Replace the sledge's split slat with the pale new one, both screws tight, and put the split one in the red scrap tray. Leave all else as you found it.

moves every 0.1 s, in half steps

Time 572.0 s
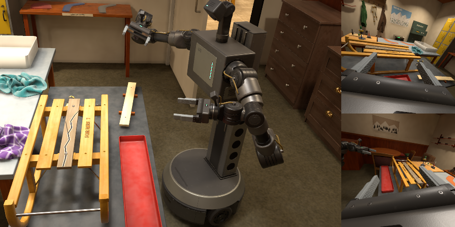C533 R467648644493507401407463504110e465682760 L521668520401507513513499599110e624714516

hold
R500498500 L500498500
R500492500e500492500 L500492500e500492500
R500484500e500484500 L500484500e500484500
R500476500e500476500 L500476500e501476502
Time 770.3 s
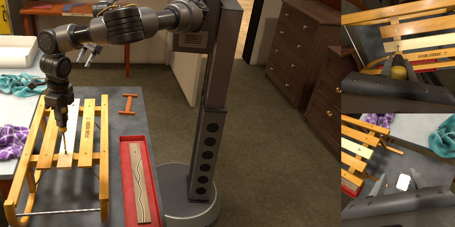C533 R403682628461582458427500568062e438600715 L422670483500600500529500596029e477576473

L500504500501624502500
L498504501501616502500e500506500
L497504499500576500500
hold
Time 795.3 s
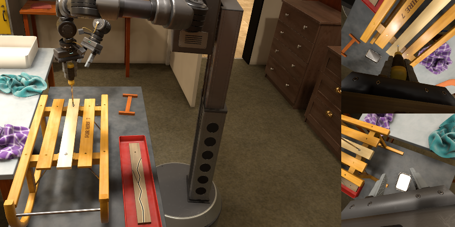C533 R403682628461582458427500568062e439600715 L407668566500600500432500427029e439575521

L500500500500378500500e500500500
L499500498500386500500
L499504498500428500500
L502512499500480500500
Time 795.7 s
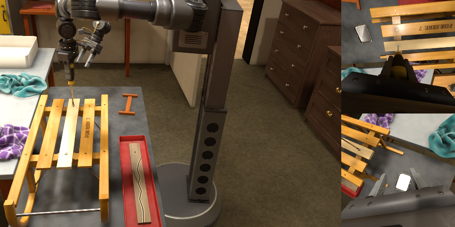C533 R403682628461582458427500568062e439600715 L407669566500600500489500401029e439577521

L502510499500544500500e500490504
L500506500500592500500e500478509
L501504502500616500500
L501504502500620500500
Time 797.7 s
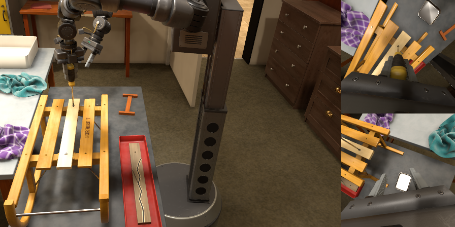C533 R403682628461582458427500568062e439600715 L407670566500600500588500547029e439568525

L498504501500622500500e499506498
L498504501500614500500
L499504498500572500500e499506498
L500504500500530500500
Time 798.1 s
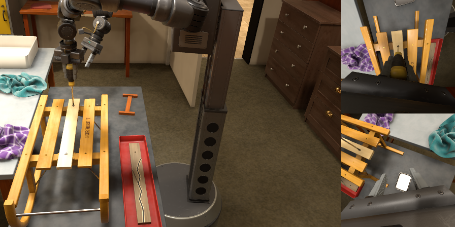C533 R403682628461582458427500568062e439600715 L407670566500600500599500484029e439568525

hold
hold
L500496500500496500500
L500488500502486499500
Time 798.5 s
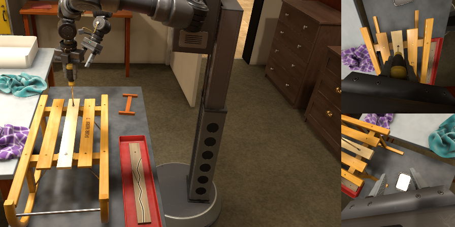C533 R403682628461582458427500568062e439600715 L407669566500600500599500485029e439568524

L500488500502446499500
L502494499500406500500
L502500499500384500500
L500500500500380500500e499522492
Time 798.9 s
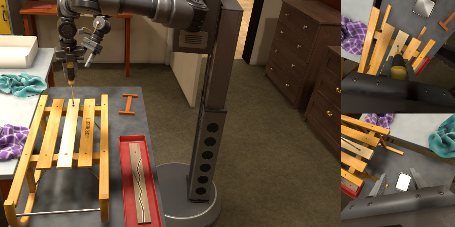C533 R403682628461582458427500568062e439600715 L407668566500600500587500549029e440571522

L500500500500380500500
L501500502498380501500
L503500501500380500500
L501500502500380500500e500508496
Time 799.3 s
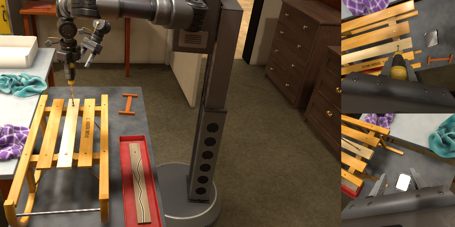C533 R403682628461582458427500568062e439600715 L407668566500600500519500598029e439576520

L501500502500380500500e500498500
L501498502500380500500e499498507
L501498502500380500500e500494504
L498498501500380500500
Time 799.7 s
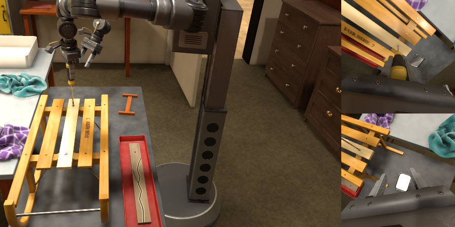C533 R403682628461582458427500569062e439600715 L407668566500600500438500578029e439575521

L498498501500380500500e499498503
L500502500500380500500
L500498500500380500500e500492504
L502500499500380500500
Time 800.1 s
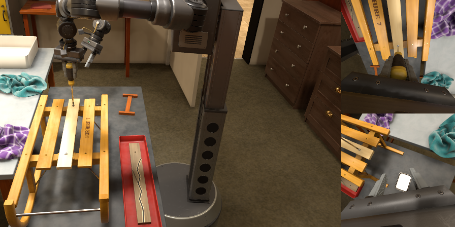C533 R403682628461582458427500568062e439600715 L407668566500600500400500504029e439576521

L500498500500380500500e501496497
L500500500500380500500e500498500
L497498499500378500500e500498500
L500500500500380500500e500498500
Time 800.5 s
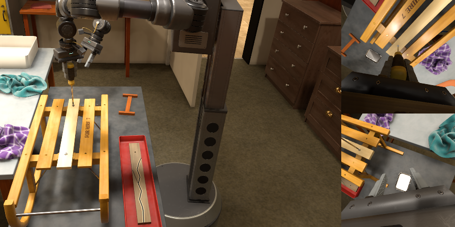C533 R403682628461582458427500568062e439600715 L407668566500600500432500426029e439575521

L500500500500380500500
L500500500500388500500e500512496
L501506497500426500500
L502512499500480500500
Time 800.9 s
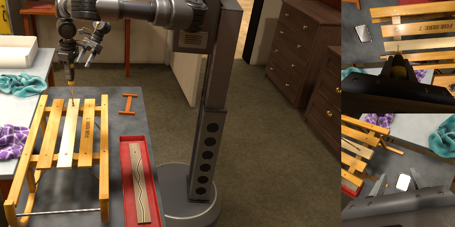C533 R403682628461582458427500568062e439600715 L407669566500600500489500401029e439577520

L501510502500544500500
L501506502500592500500e499486507
L500504500500616500500
L500504500500620500500
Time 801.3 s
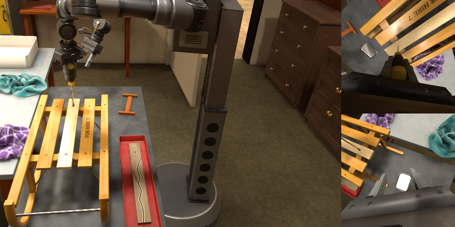C533 R403682628461582458427500568062e439600715 L407670566500600500432500427029e439575521

L500504500500624500500
L501504502500622500500
L501504502500624500500
L500504500500622500500e500478511
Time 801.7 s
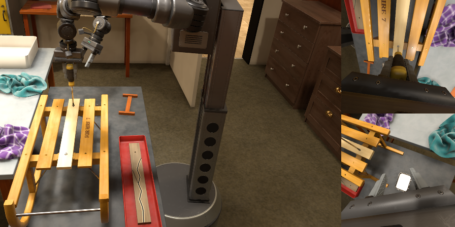C533 R403682628461582458427500568062e439600715 L407670566500600500400500505029e439572523

L502504499500620500500
L502504499500622500500
L500504500500622500500e500494504
L500504500500622500500
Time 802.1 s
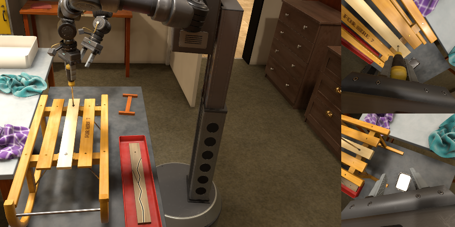C533 R403682628461582458427500568062e439600715 L407670566500600500439500579029e439568525

L500504500500622500500e501500497
L502504499500622500500
L499504498500622500500e501504493
L499504498502622499500
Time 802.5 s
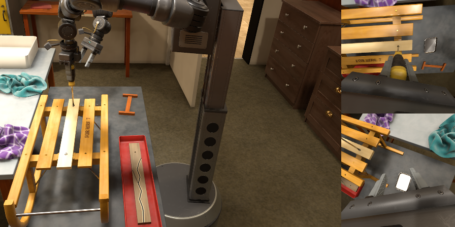C533 R403682628461582458427500568062e439600715 L407670566500600499521501598029e439567525

L499504498502622499500e500506496
L499504498500624500500e500504496
L500504500500622500500e500506496
L499504498500622500500e499504498
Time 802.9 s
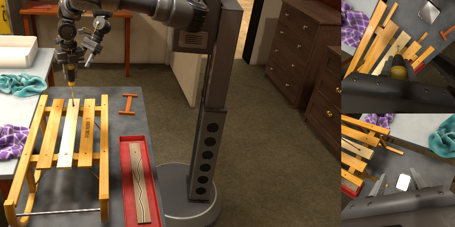C533 R403682628461582458427500568062e439600715 L407670566500600500588500547029e439568525

L499504498500622500500e499506498
L499504498502614499500e500506496
L499504498502572499500
L500504500500530500500
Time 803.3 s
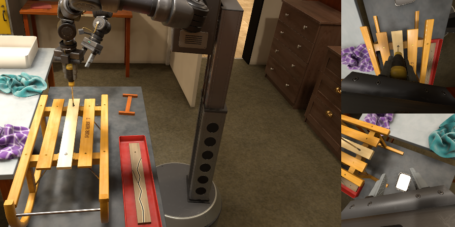C533 R403682628461582458427500568062e439600715 L407670566500600500599500485029e439568524

hold
L500504500
hold
L499496498502496499500
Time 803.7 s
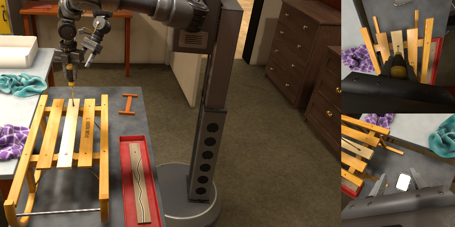C533 R403682628461582458427500568062e439600715 L407670566500600500599500483029e439568525

L499488498502486499500
L500488500500446500500
L503496501500406500500
L503500501500384500500
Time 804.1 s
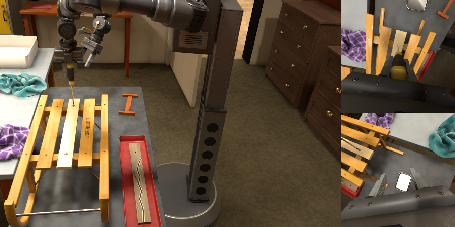C533 R403682628461582458427500568062e438600715 L407669566500600500596500530029e440569523

L501500502500382500500
L501500502500380500500
L500500500500380500500
L501498502500382500500e500516491
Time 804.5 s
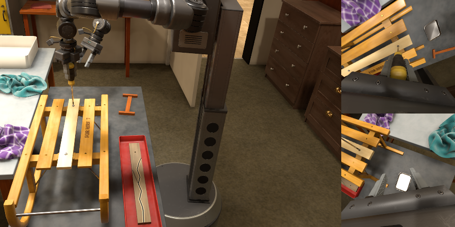C533 R403682628461582458427500568062e439600715 L407669566500600500540499592029e440575520

L501498502498380501500e499506498
L501500502498380501500e499498503
L501500502500380500500
L501498502500380500500e500498500
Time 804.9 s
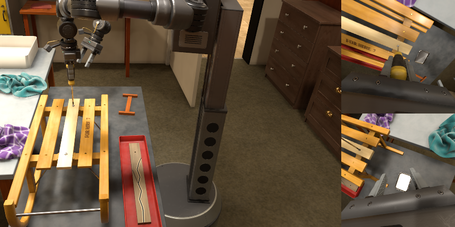C533 R403682628461582458427500568062e439600715 L407668567500600500456500590029e439576520

L500500500500380500500
L500500500500380500500e500492504
L500500500500380500500
L498498501500380500500e500498500
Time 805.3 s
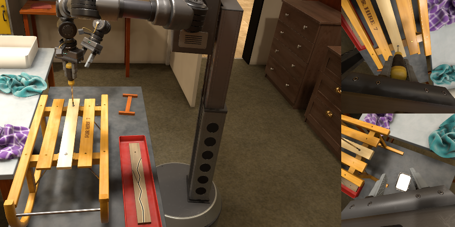C533 R403682628461582458427500568062e439600715 L407669566500600500403500525029e439576521

L500500500500380500500e500498500
L500498500500380500500e500498500
L500498500500380500500e501496497
L499498498500380500500
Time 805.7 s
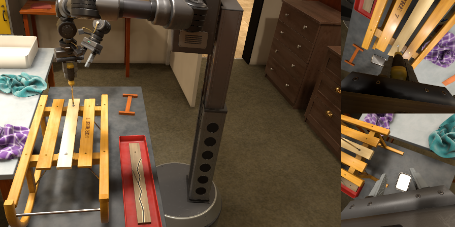C533 R403682628461582458427500568062e439600715 L407668566500600500418500443029e439576521

L500500500500380500500e501496497
L500500500500378500500e500498500
L500500500500388500500
L500506500500428500500
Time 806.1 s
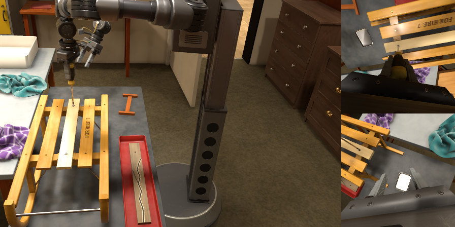C533 R403682628461582458427500568062e439600715 L407669566500600500485500401029e439577521

L501512497500478500500
L500510500501542502500e500492504
L500504500500592500500
L501504502500616500500
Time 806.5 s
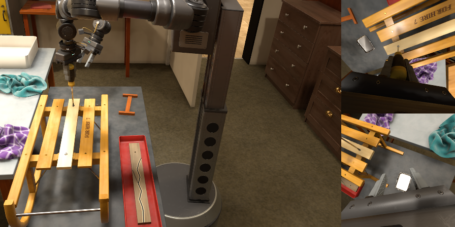C533 R403682628461582458427500568062e439600715 L407670566500600500450500413029e439576521

L501504502500624500500
L501504502500624500500
L501504502500622500500
L500504500500624500500
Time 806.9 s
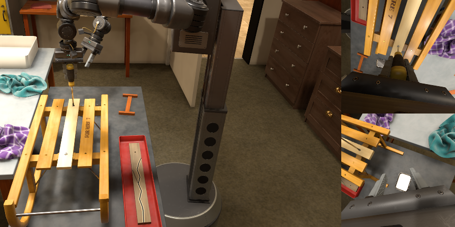C533 R403682628461582458427500568062e439600715 L407670566500600500402500483029e439573523

L500504500500624500500
L502504499501622502500e500478511
L502504499501624502500e501486506
L500504500500622500500
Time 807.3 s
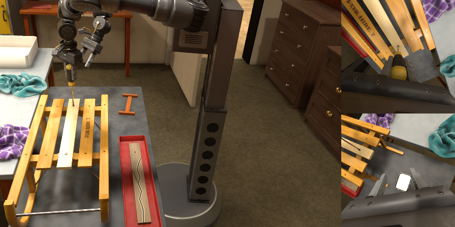C533 R403682628461582458427500568062e439600715 L407670566500600500423500564029e439568524

L500504500500624500500e500496504
L500504500500624500500e500500500
L500504500500622500500e500506496
L499504498500622500500
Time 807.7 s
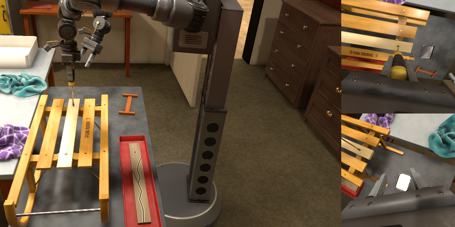C533 R403682628461582458427500568062e439600715 L407670566500600499500501600029e439568525

L499504498502622499500e501504493
L499504498502622499500
L500504500500622500500e500506496
L500504500500622500500
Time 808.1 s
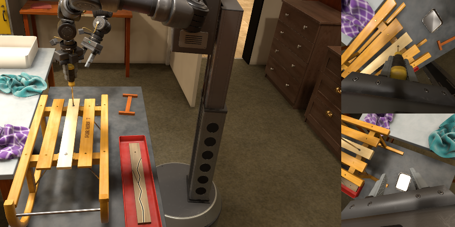C533 R403682628461582458427500568062e439600715 L407670566500600499576500565029e439568525

L500504500500624500500e500504496
L499504498502622499500e500510491
L499504498502614499500
L499504498502574499500
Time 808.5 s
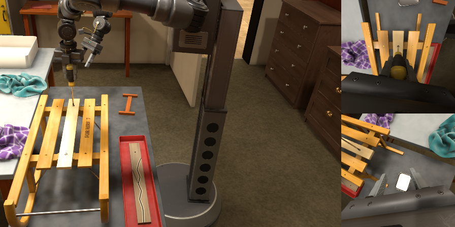C533 R403682628461582458427500568062e439600715 L407670566500600500599500489029e439568525

L500504500500530500500
hold
hold
L500496500500496500500
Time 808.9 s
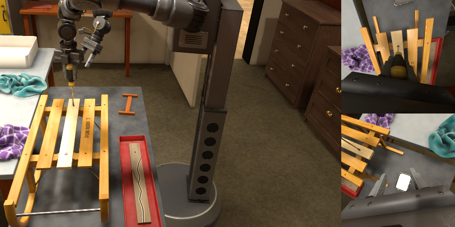C533 R403682628461582458427500568062e439600715 L407670566500600500599500484029e439567525

L500488500500486500500
L500488500500448500500
L502494499500406500500
L502500499500384500500
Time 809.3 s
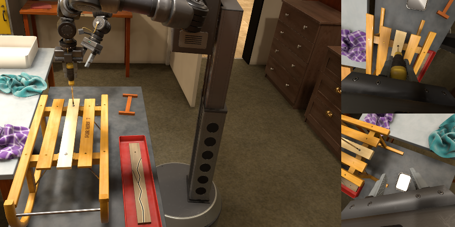C533 R403682628461582458427500568062e439600715 L407669566500600500596500529029e440568524

L500500500501380502500
L501500502501380502500
L503500501500380500500
L503500501500380500500
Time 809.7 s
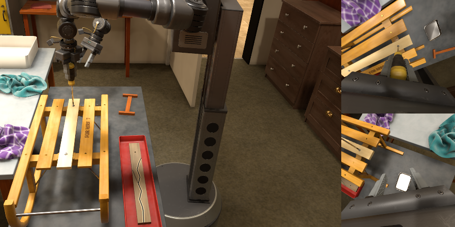C533 R403682628461582458427500568062e439600715 L407669566500600500540500592029e440574521

L501500502500380500500e499512498
L501500502500380500500e499500503
L499498503500380500500
L501498502500380500500e500498500
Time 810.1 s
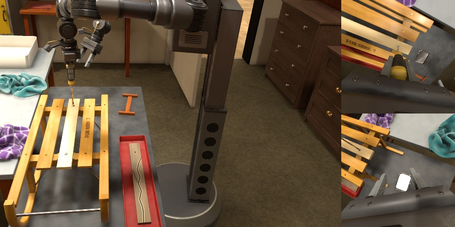C533 R403682628461582458427500568062e439600715 L407669567500600500457500590029e439576520

L500500500500380500500e500500500
L500498500500380500500e500492504
L498500501500380500500e500498500
L498498501500380500500e500498500
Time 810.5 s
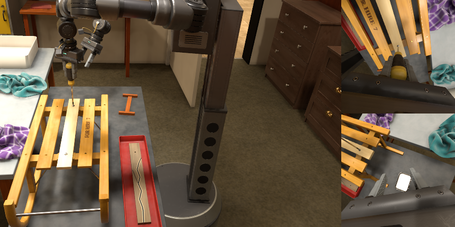C533 R403682628461582458427500568062e439600715 L407669566500600500403500526029e439575521

L500500500500378500500e500500500
L500500500500378500500e500500500
L500500500500380500500e500498500
L500498500500380500500
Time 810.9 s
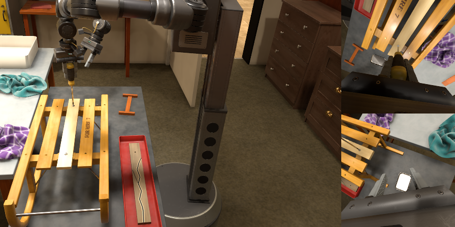C533 R403682628461582458427500568062e439600715 L407669566500600500418500442029e439576521

L500498500500382500500e500498500
L499500498500380500500e501498497
L499500498500388500500
L502506499500428500500
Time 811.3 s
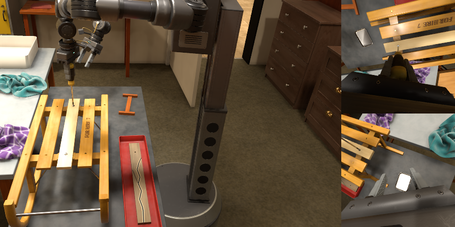C533 R403682628461582458427500568062e439600715 L407669566500600500485500401029e439577521

L502512499500478500500
L500510500500544500500e499496503
L501504502500592500500e500482504
L501504502500616500500
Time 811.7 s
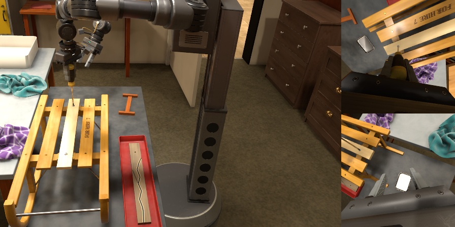C533 R403682628461582458427500568062e439600715 L407670566500600500449500414029e439577521

L501504502500622500500
L500504500500622500500
L500504500500622500500
L500504500500622500500
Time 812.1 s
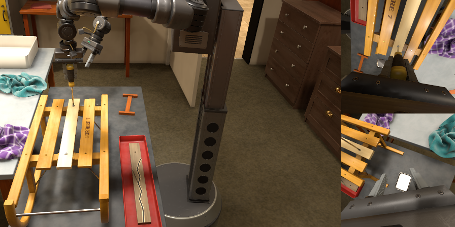C533 R403682628461582458427500568062e439600715 L407670566500600500402500482029e439573523

L501504502500622500500e499478513
L501504502500622500500
L501504502500622500500
L502504499500622500500e501494502
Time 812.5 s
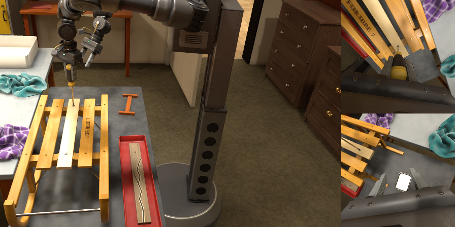C533 R403682628461582458427500568062e439600715 L407670566500600499423501564029e439568525

L502504499501622502500e502500495
L501504497502622499500e501500497
L499504498502622499500e500504496
L499504498500622500500
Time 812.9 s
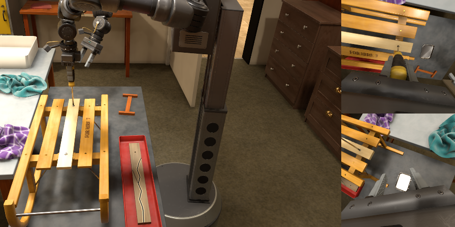C533 R403682628461582458427500568062e439600715 L407670566500600500500500600029e439568525

L500504500500622500500e500506496
L500504500500620500500
L499504498500622500500e500506496
L499504498502622499500
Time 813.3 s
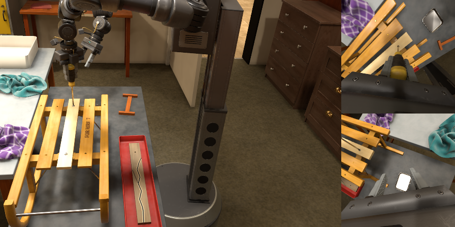C533 R403682628461582458427500568062e439600715 L407670566500600500576500565029e439568525

L499504498502622499500e500500500
L500504500500622500500e498512496
L498504501500612500500
L497504499500572500500
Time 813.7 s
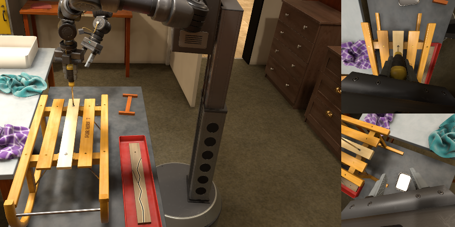C533 R403682628461582458427500568062e439600715 L407670566500600500599500489029e439568525

hold
L500504500500506500500
hold
hold
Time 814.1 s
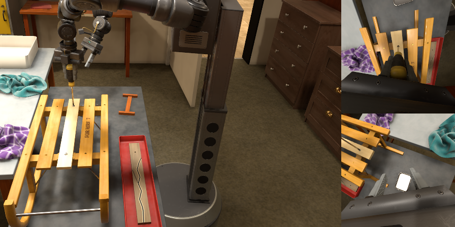C533 R403682628461582458427500568062e439600715 L407670566500600500599500483029e439567525

L500496500500494500500
L500488500500484500500
L500488500500446500500
L502494499500406500500
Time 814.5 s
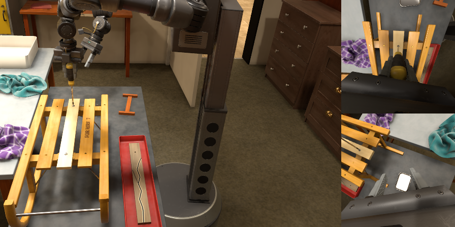C533 R403682628461582458427500568062e439600715 L407669566500600500600500509029e440567524

L502500499500384500500
L500500500501382502500
L501500502501380502500
L501500502500378500500
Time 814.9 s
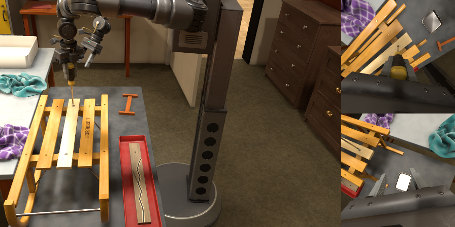C533 R403682628461582458427500568062e439600715 L407669566500600500559500581029e440573521

L503500501500378500500
L501500502500380500500e499516498
L501500502500380500500e500498500
L499498503500380500500
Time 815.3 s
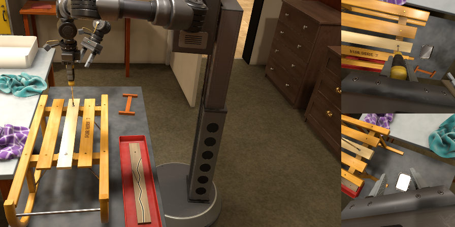C533 R403682628461582458427500568062e439600715 L407669566500600500476500597029e439576520

L501498502500380500500e500496500
L500500500500380500500e500498500
L500498500500382500500e500498500
L500498500500380500500e500500500
